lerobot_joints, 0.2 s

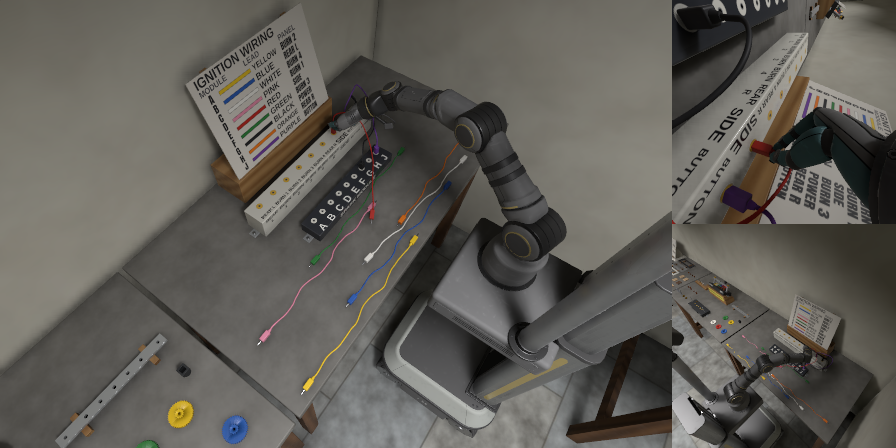R joints 17 50 -5 70 -104 -46 19, 685 -104 975, 70 -18 -70, 25 97 1, 0, tips 12 31 105, 14 46 106, 5 36 59. Torso joints 579. Base. Camera 149 630 1873, 31 -43 -85, -81 -59 1
{"j1.pos": 17.4, "j2.pos": 50.3, "j3.pos": -4.8, "j4.pos": 70.2, "j5.pos": -104.3, "j6.pos": -45.9, "j7.pos": 18.9, "grip.pos": 0, "thumb_x.pos": 12.0, "thumb_y.pos": 31.3, "thumb_z.pos": 105.2, "index_x.pos": 14.3, "index_y.pos": 45.9, "index_z.pos": 106.3, "middle_x.pos": 5.1, "middle_y.pos": 36.5, "middle_z.pos": 58.7, "t1.pos": 578.5, "forward.pos": 0.0, "left.pos": 0.0, "turn_left.pos": 0.0}

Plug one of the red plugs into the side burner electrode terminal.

{"j1.pos": 17.4, "j2.pos": 50.4, "j3.pos": -4.9, "j4.pos": 69.8, "j5.pos": -104.4, "j6.pos": -46.1, "j7.pos": 19.2, "grip.pos": 21, "thumb_x.pos": 13.0, "thumb_y.pos": 18.2, "thumb_z.pos": 104.2, "index_x.pos": 12.6, "index_y.pos": 60.4, "index_z.pos": 105.9, "middle_x.pos": 5.1, "middle_y.pos": 36.5, "middle_z.pos": 62.5, "t1.pos": 578.6, "forward.pos": 0.0, "left.pos": 0.0, "turn_left.pos": 0.0}
